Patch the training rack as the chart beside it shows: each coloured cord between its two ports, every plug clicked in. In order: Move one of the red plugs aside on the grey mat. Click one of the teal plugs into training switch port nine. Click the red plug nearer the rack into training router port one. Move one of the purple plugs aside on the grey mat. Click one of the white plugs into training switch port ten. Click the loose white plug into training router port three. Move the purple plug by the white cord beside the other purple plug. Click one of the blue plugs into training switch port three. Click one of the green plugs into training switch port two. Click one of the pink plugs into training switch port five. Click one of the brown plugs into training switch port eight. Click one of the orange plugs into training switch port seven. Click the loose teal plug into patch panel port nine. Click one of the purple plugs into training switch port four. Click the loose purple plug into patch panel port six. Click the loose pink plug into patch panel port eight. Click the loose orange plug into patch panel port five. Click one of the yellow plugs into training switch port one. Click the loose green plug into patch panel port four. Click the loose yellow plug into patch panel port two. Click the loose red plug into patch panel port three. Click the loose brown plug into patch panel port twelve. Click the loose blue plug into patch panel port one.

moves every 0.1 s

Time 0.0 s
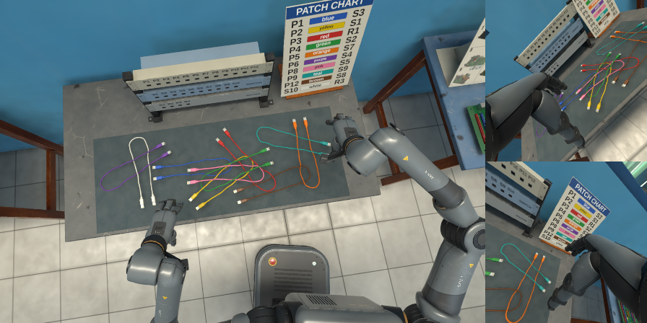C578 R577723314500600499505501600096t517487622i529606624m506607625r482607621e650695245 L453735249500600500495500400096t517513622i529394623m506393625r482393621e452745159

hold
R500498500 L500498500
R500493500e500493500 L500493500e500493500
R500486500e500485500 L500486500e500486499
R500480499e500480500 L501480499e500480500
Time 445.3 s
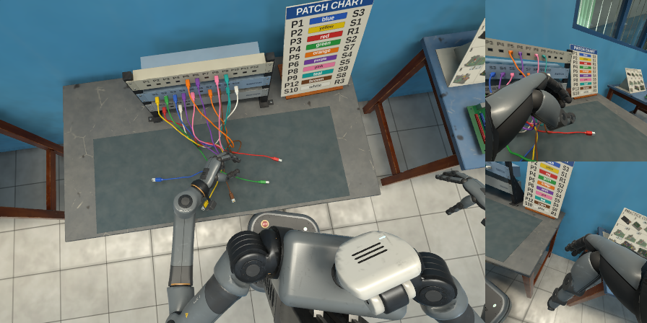C578 R675747274470595496494502600096t517487622i529606623m506607625r482607621e667715168 L500750297577560522504529404021t517472624i525435625m506435625r487459567e466720178

L553512508500523505500
L554512508501523505500
L553512507501523505500e466507556
L555511507502524505500
L555511508502523504500
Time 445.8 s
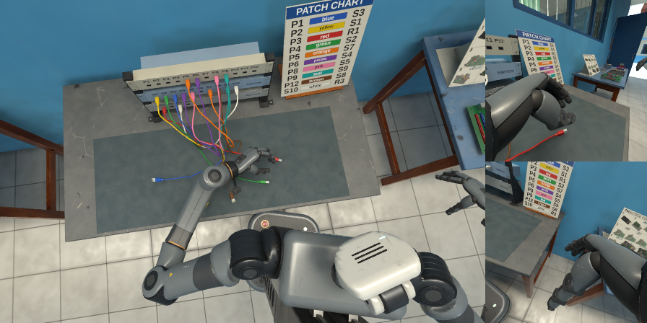C578 R675747274470595496494502600096t517487622i529606623m506607625r482607621e667716168 L532757299573567485456529415021t517472624i525435625m506435625r487459567e449725206

L554511508503523504500
L553511508503522504500e501520571
R500500500 L553511507503521504500e512523568
L552510507503520503500e520523564
L543508505503514502500e521519548
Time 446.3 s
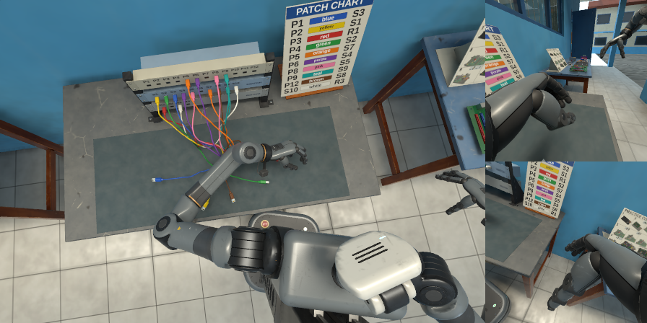C578 R675747274470595496494502600096t517487622i529606623m506607625r482607621e667715168 L560764302557572462425529441021t517472624i525435625m506435625r487459567e450736243

L534506504502506501500e518514531
L519503502501501500500
L508500500
L501500500500500500500
hold
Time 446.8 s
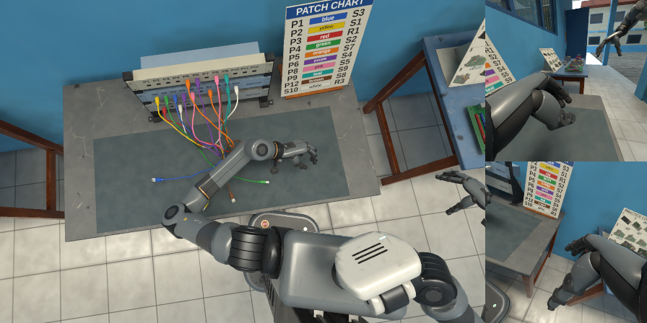C578 R675747274470595496494502600096t517487622i529606623m506607625r482607621e667715168 L567765302556573461423529444021t517472624i525435625m506435625r487459567e455740251

hold
B500500506
B500500518
B500500534
R499500501 B500500547
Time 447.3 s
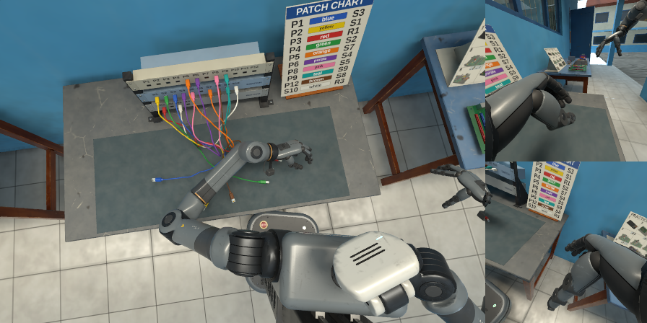C578 R671747281470595494487502599096t517487622i529606623m506607625r482607621e669716173 L561765302558573465426529439021t517472624i525435625m506435625r487459567e453740246

R498500502 L498500500 B500500558
B500500566
B500500572
B500500575
B500500574
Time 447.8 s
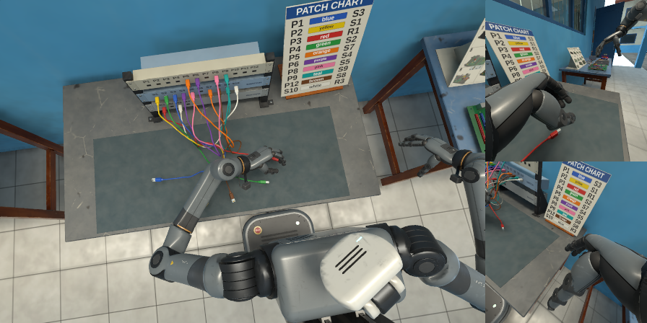C578 R649747307473595487462502593096t517487622i529606623m506607625r482607621e675716201 L537765299565573481445529422021t517472624i525435625m506435625r487459567e448739218

B500500569
B500500562
B500500553
B500500541
B500500526
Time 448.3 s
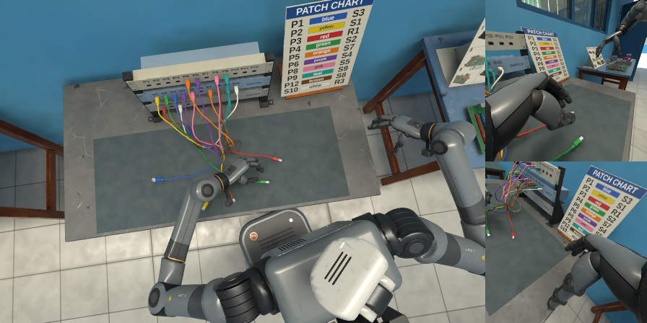C578 R628747322476595482445502584096t517487622i529606623m506607625r482607621e674715226 L520765292568573494461529413021t517472624i525435625m506435625r487459567e449739193

R501500499 L501500501 B500500512
R502500499
hold
hold
hold
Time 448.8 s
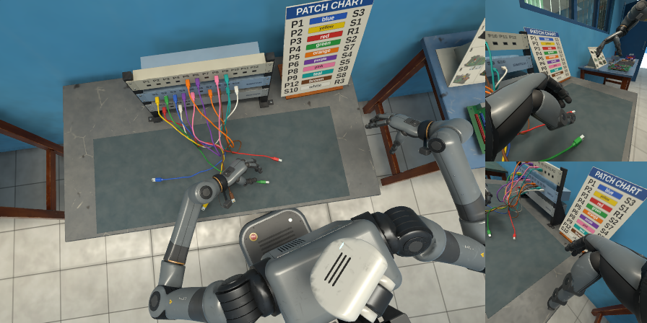C578 R626747323476595481443502582096t517487622i529606623m506607625r482607621e674716228 L519765292568573495463529412021t517472624i525435625m506435625r487459567e449740191

hold
L500510500
L501522500
L501535500
L501543500500501500500
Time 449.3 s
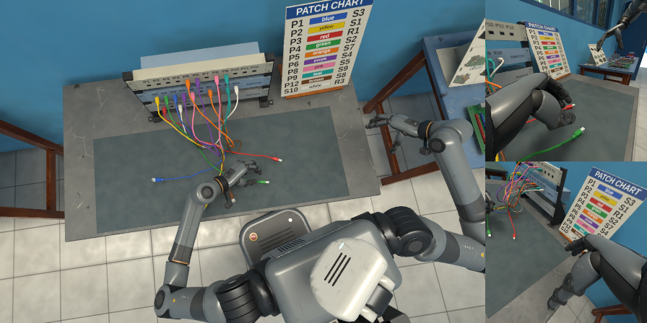C578 R627747323476595481443502582096t517487622i529606623m506607625r482607621e674716227 L519776292568573495462529412021t517472624i525435625m506435625r487459567e452743191

L501540500
L501532500
L500519500500500501500
L500510500
hold
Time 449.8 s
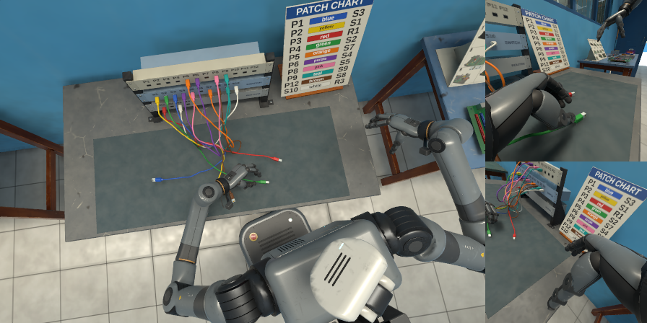C578 R626747323476595481443502582096t517487622i529606623m506607625r482607621e674716227 L519788292568573494461529412021t517472624i525435625m506435625r487459567e457748191

L500501500
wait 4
L500499501
hold
hold
hold
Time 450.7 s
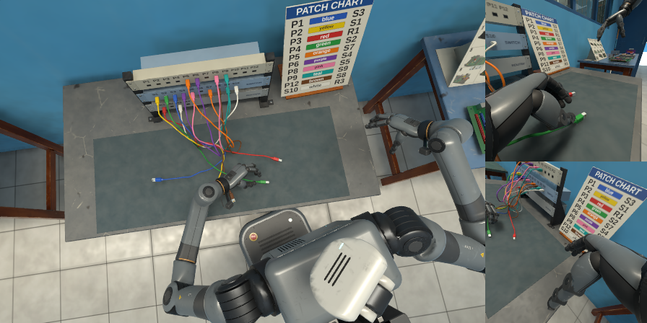C578 R626747323476595481443502582096t517487622i529606623m506607625r482607621e674716227 L519788292568573494461529412021t517472624i525435625m506435625r487459567e457748191

L506502498500499503500
L512504496501498506500
L515509496501497508500e499499497
L516513495500497509500e499499499
L511514496500498507500
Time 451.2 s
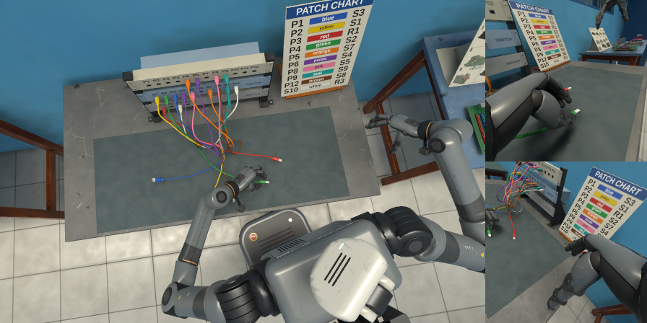C578 R627747323476595481443502582096t517487622i529606623m506607625r482607621e674716227 L526793290558581497462524411021t517472624i525435625m506435625r487459567e456747191

L504514498
L501511500
L500507500
hold
hold
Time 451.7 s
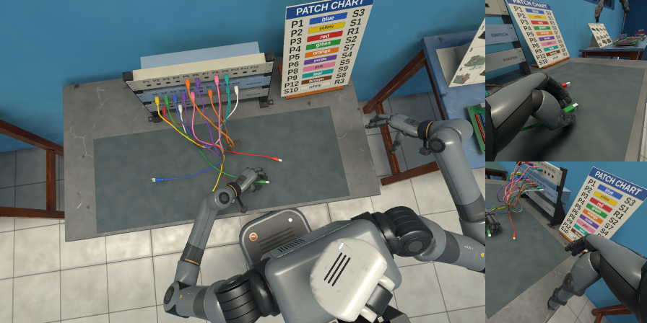C578 R626747323476595481443502582096t517487622i529606623m506607625r482607621e674716227 L526797290557582498462524411021t517472624i525435625m506435625r487459567e458748191

hold
L501503500
L502506500
L502506500
Lt499500500
hold
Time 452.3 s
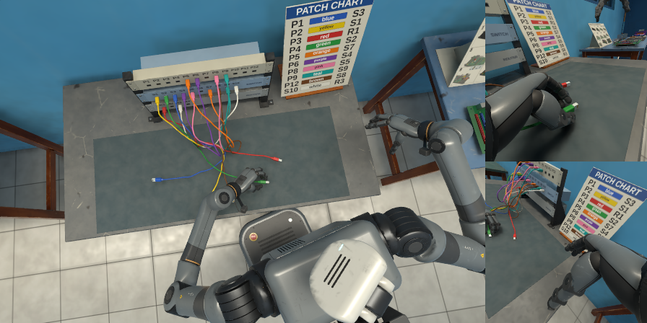C578 R626747323476595482443502582096t517487622i529606623m506607625r482607621e674715228 L526798290557582498462524411020t518471623i525435625m506435625r487459567e458748191

hold
L501504500
L500502500
Lt498501501
hold
Lt497501501
Lt497500500
Lt498496500i500504500m500503500
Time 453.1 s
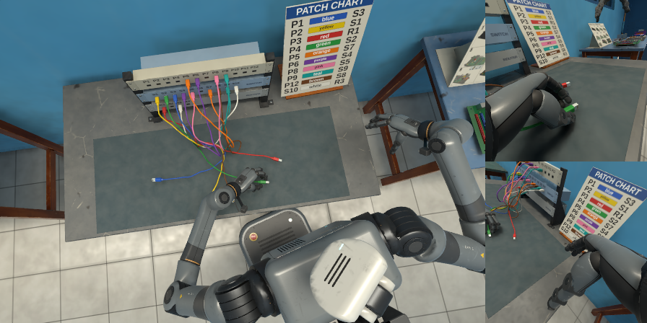C578 R627747323476595481443502582096t517487622i529606623m506607625r482607621e674716227 L526797290557582497462524411020t517471624i525435625m506435625r487459567e458748191

L501503500t499493500i499506500m500505500
L502504500i499506500m500506500
Lt499492499i499507500m500506500
Lt499496499i499507500m500506500
L502503500t499498499i499508499m500506500
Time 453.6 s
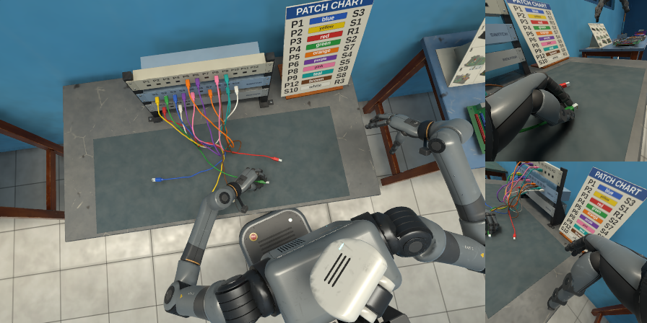C578 R626747323476595481443502582096t517487622i529606623m506607625r482607621e674716227 L527798290557582498462524411008t517467625i524442626m506443625r487459567e458748191

Lt500492498i500504498m500502499
Lt501485495i500506497m500503497r500500497
Lt502478493i499508497m500506496
Lt502479493i499509497m500507496r500500497
Lt502481493i499510496m500508496r500500497
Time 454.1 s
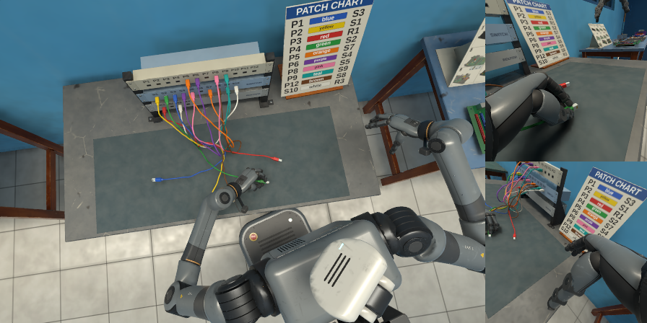C578 R626747323476595481443502582096t517487622i529606623m506607625r482607621e674716227 L527798290557582498462524411005t517464624i524443625m506442625r487459564e458749191

Lm500509496r500500497
Lr500500497
L500501500
L501493500t502482494r500500497
L501482500500501501500
L500471502498508501500t501488496i499507498m500507497r500499497
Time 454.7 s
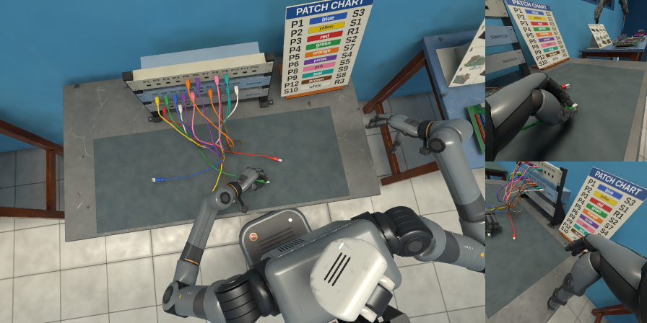C578 R626747323476595481443502582096t517487622i529606623m506607625r482607621e674716227 L527794290557582497461524411005t517463624i524443625m506442625r487459559e456747191

L500466503494516501500t501487495
L502465504492521501500t502485495i499508497m500508496r500499499
L502466505491524502500t502483494i499509496m500509495r500499499
L502466504491525503500m500510495
L501466503492526504500
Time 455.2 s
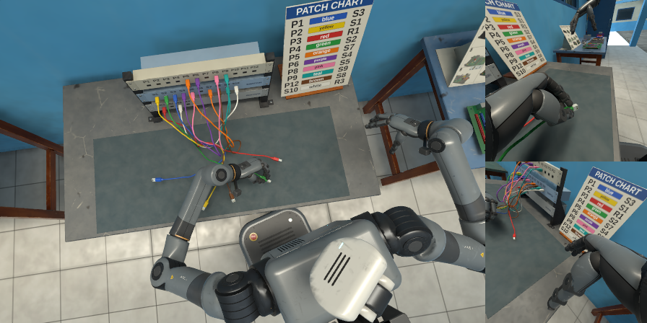C578 R626747323476595481443502582096t517487622i529606623m506607625r482607621e674716227 L527777291546582466430511430005t517464624i524443625m506442625r486458556e448740213

L500467502492526505500
L497467501493526506500
L493468500493525507500
L490470499494525507500
L487472498494526507500
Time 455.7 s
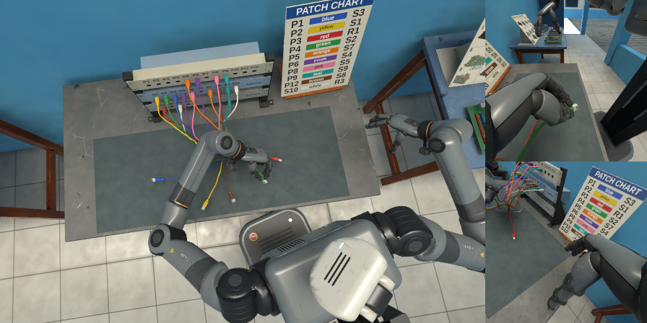C578 R626747323476595481443502582096t517487622i529606623m506607625r482607621e674716227 L523760290515580441405495469005t517464624i524443625m506442625r486458556e449730238

L484475497495526508500
L481477497496526508500e505472530
L480479496497526509500e502464527
L479480495498525509500e500460523
L478480494499525509500e500457520
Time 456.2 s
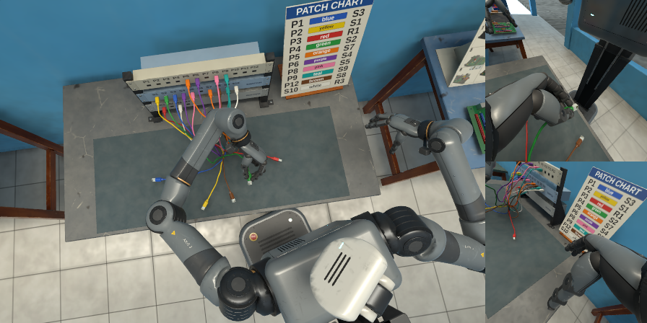C578 R626747323476595481443502582096t517487622i529606623m506607625r482607621e674715227 L511748288473575439404479517005t517464624i524443625m506442625r486458556e451713253

L478481494500526509500e500458515
L478481494501526509500e501458512
L478481493501526509500e501460508
Re500500500 L478481492502525509500e501458504
L477481492503525509500e500454500
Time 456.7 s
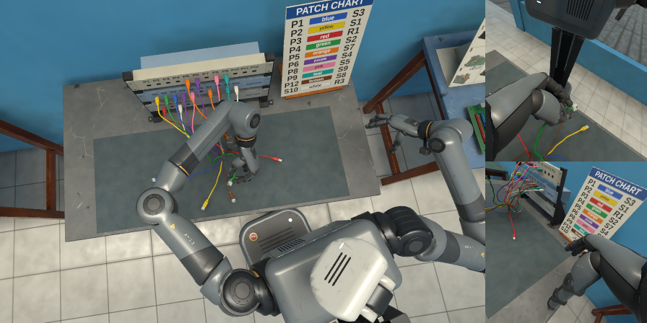C578 R626747323476595481443502582096t517487622i529606623m506607625r482607621e674715227 L497737285437568463427464558005t517464624i524443625m506442625r486458556e451690259

L477482493504525509500e500455496
L476482494505526508500e499460492
L476482497505525507500e498463488
L475483502506525507500e499463486
L475485506507526507500e501461483
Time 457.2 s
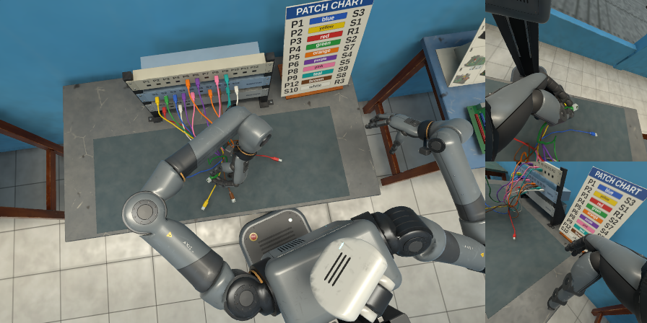C578 R626747323476595481443502582096t517487622i529606623m506607625r482607621e674716228 L483728285419559503466449579005t517464624i524443625m506442625r486458556e450668254

L477488512508526506500e502463482
L480491518508525505500e503466482
L483494522508525504500e505470483
L485496524508525503500e501479483
L486498526508526502500e494489481
